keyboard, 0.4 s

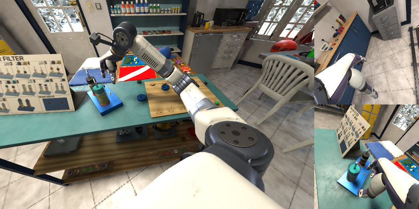R -239 264 459, -18 96 -21, -77 -1 63, 47, tips 15 4 124, 15 89 125, 6 44 74, -10 40 65, -21 39 60. L -569 242 -544, 0 100 0, 64 0 77, 96, tips 15 12 123, 21 -106 124, 4 -106 125, -13 -107 122, -28 -104 102. Base. Head -43 44. Camera 446, 0 69 72, 100 0 0

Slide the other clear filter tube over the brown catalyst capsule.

R> d89 r1 w25 e3 j1
